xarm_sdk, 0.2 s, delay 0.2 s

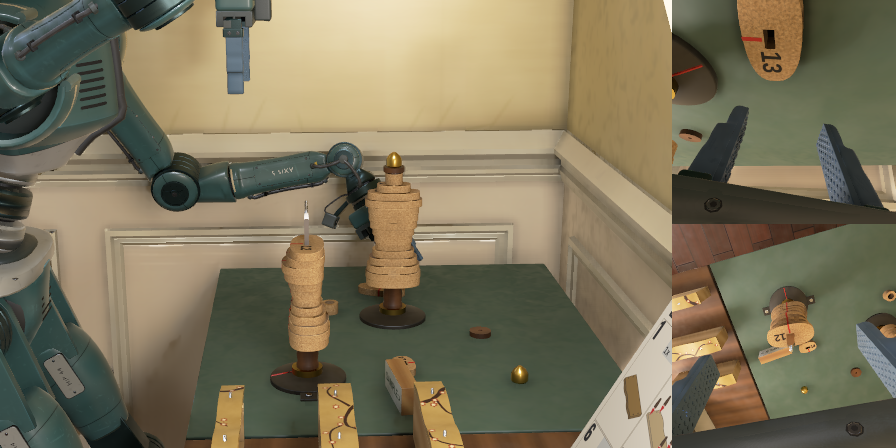R 340 -131 434, 0 0 -100, 3 100 0, 108. L 606 222 59, 50 -28 -82, 53 85 3, 55. Base. Camera 416 -1600 644, 4 96 -27, 100 -4 0
right.set_servo_cartesian([340.5, -130.9, 433.6, -179.8, -0.1, 178.5])
right.set_gripper_position(835)
left.set_servo_cartesian([606.4, 221.9, 59.1, 177.8, 35.3, 146.6])
left.set_gripper_position(423)
base.move(0.0, 0.0, 0.0)

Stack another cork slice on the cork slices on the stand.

right.set_servo_cartesian([340.2, -130.9, 433.8, -179.8, 0.0, 178.5])
left.set_servo_cartesian([560.0, 225.0, 37.7, 179.9, 39.6, 159.8])
base.move(0.1, 0.0, 0.0)
